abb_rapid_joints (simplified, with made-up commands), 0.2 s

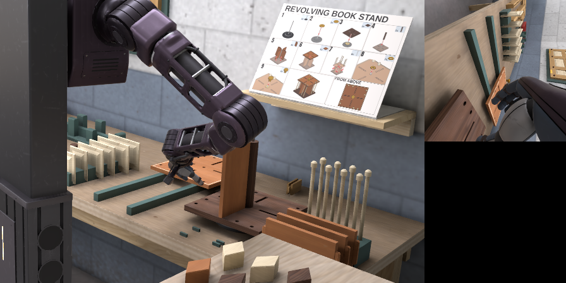R joints 34 55 -101 126 146 42 -161, 322 -78 139, 73 -6 -68, 3 100 -5, 49, tips 12 8 104, 17 70 105, 3 70 105, -11 71 102, -23 73 92. Torso joints 791. Base. Camera -686 -1316 696, 63 73 -27, 77 -64 6
MoveAbsJ [33.7,54.6,-101.5,125.6,146.0,42.0,-161.1], v10, fine, tool0;
g_MoveTo 49.5;
Set_thumb [12.4,8.1,104.4];
Set_index [17.5,70.3,105.2];
Set_middle [3.1,70.1,104.9];
Set_ring [-10.8,71.1,102.5];
Set_little [-23.0,72.6,91.9];
Set_torso [791.0];
Set_base [0.0,0.0,0.0];

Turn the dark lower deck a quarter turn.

MoveAbsJ [30.6,44.2,-98.2,122.4,148.9,53.6,-157.6], v300, fine, tool0;
g_MoveTo 49.6;
Set_thumb [12.5,8.0,104.4];
Set_index [17.5,70.4,105.2];
Set_ring [-10.8,71.3,102.5];
Set_little [-22.9,72.6,91.9];
Set_base [0.1,0.0,0.0];
